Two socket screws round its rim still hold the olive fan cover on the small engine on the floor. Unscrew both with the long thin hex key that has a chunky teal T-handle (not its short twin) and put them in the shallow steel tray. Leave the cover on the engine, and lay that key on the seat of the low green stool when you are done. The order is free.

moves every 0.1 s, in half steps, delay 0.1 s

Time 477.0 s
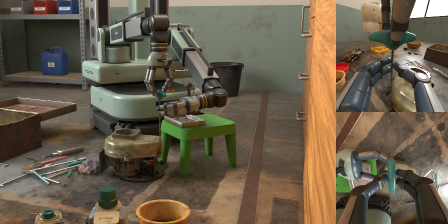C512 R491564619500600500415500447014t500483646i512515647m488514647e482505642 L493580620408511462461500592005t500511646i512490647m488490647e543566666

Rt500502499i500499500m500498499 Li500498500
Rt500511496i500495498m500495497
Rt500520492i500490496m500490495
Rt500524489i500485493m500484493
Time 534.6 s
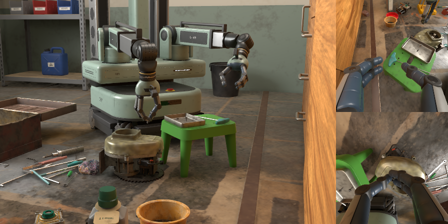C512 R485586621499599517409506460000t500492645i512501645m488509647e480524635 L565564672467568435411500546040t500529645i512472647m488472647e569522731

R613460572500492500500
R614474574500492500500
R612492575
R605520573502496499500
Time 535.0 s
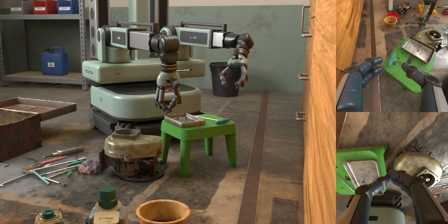C512 R504581633498599517411506455000t500492645i512501645m488509647e496520646 L565564672467568435411500546040t500529645i512472647m488472647e569522731

R593546565
R571564550
R546570531
R524558517
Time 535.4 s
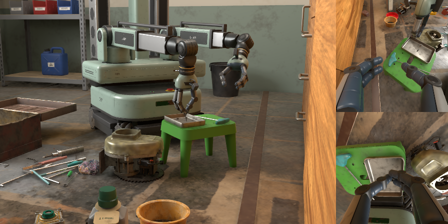C512 R517587642498598518411506454000t500492645i512501645m488509647e505525653 L565564672467568435411500546040t500529645i512472647m488472647e569522731

R511542506
R503522503
R500510500
hold
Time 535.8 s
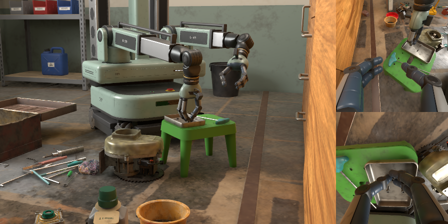C512 R520595644498598518411506454000t500492645i512501645m488509647e507532654 L565564672467568435411500546040t500529645i512472647m488472647e569522731

hold
R500498500t500503499m500495498
Rt500501500i500499500m500500501
R500496500t500498500i500502500m500502500
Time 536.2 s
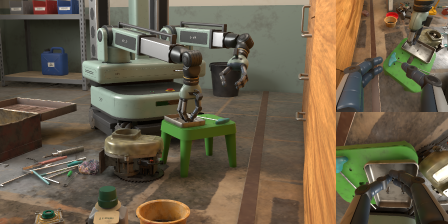C512 R520595644498598518411507454000t500491646i512501645m488509647e507532654 L565564672467568435411500546040t500529645i512472647m488472647e569522731

R500494500t500496500i500505500m500504500
R500488500t500489499i500514500m500510499
R499478498i500514501m500510499
R495460493500496500500t500494500i500511502m500505500
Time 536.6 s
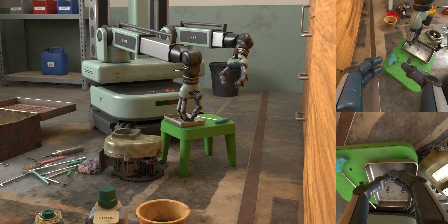C512 R520594644498598518411507454007t500486646i512506645m488514647e507532654 L565564672467568435411500546040t500529645i512472647m488472647e569522731

R490444485500492500500
R474438467500480500500i500503501
R461442449500470500500m500499500
R450458436500460500500
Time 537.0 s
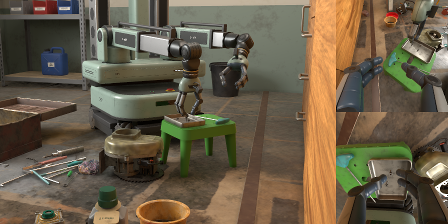C512 R518586641497598517414507449021t500480645i512517646m488519647e505523650 L565564672467568435411500546040t500529645i512472647m488472647e569522731

R446474431500458500500i500501500
R440488429500456500500
R438496427500456500500
R435516426500458500500
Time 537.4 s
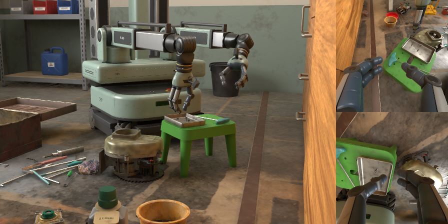C512 R509582630493598516429507430021t500480645i512518646m488519647e500521640 L565564672467568435411500546040t500529645i512472647m488472647e569522731

R432538430498464501500
R440568444498474501500
R447590458
R458606475
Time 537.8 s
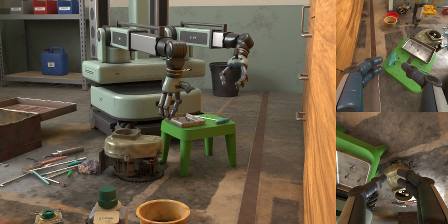C512 R498589619490598514444507418021t500480645i512518646m488519647e493529632 L565564672467568435411500546040t500529645i512472647m488472647e569522731

R468612489500498500500
R479604502
R488588507
R495564508
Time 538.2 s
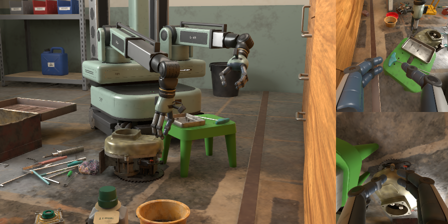C512 R493607617490598515445507417021t500480645i512518646m488519647e490544631 L565564672467568435411500546040t500529645i512472647m488472647e569522731

R498542507
R500524504
hold
hold
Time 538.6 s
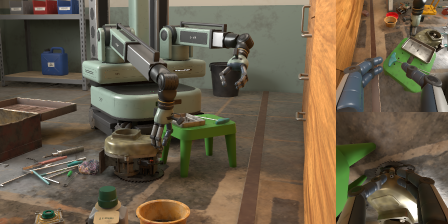C512 R493614618490598514445507417021t500480645i512518646m488519647e490549632 L565564672467568435411500546040t500529645i512472647m488472647e569522731

hold
hold
R499504503
R499510503
R497516503
